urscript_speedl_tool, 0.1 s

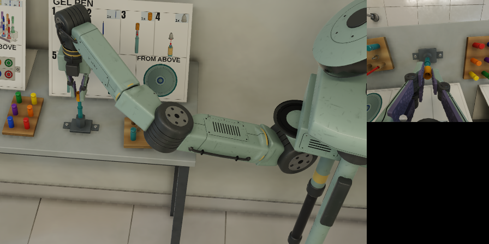R -202 1196 1207, 0 100 0, -100 0 10, 13. Camera 1341, 5 73 68, 100 -7 0

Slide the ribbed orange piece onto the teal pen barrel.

speedl(in_tool([0.000, 0.000, 0.096, 0.00, 0.00, 0.00]), a=5)
rq_move(255)
